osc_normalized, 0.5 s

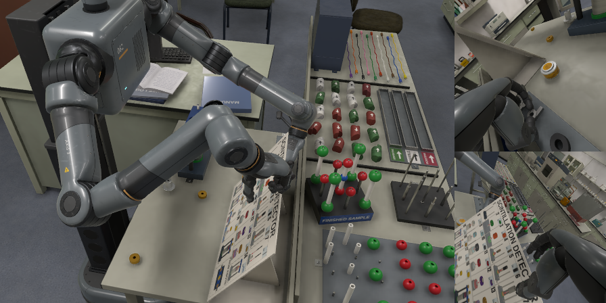R 546 -313 319, 0 0 -100, 77 64 0, 59, tips 16 9 124, 27 84 125, 6 84 125, -13 41 66. L 584 80 19, 0 0 -100, 32 95 0, 4, tips 17 -30 107, 25 -58 110, 6 -44 68, -13 -40 60. Base. Camera 564 -922 958, -13 74 -66, 98 19 2

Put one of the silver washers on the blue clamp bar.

[0.000, 0.000, 0.000, 0.000, 0.000, 0.000, -0.22, 0.000, 0.000, 0.000, 0.000, 0.000, 0.000, 0.000, 0.000, 0.000, 0.000, 0.000, 0.000, 0.000, -0.002, 0.038, 0.000, 0.000, 0.000, 1.00, 0.000, 0.000, 0.000, 0.000, 0.000, 0.000, 0.000, 0.000, -0.012, 0.000, -0.006, -0.006, 0.000, 0.000, 0.000]
